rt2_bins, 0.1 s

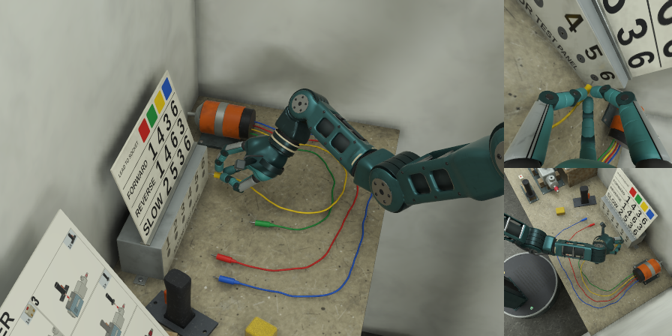R 527 -406 882, 72 -28 -64, -1 -92 39, 6, tips 0 -10 150, 12 7 153, -9 5 151. Camera 490 831 2063, -1 -73 -69, -100 0 1

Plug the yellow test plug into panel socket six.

0 128 128 128 128 128 128 216 128 128 128 128 128 128 128 128 128
